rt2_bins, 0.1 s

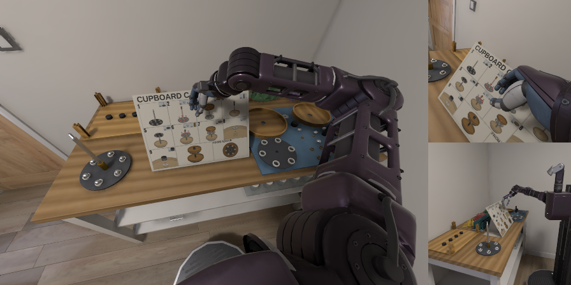R 478 -151 259, 12 33 -94, 99 4 14, 17, tips 13 24 105, 18 54 105, 3 54 105, -10 55 103, -23 56 92. Base. Head -26 49. Camera 121 -38 527, 59 -29 -75, -45 -90 0

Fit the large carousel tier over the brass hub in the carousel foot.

0 124 109 131 126 125 120 201 128 128 128 128 128 128 128 128 128 128 128 128 128 128 128 128 128 128 128 128
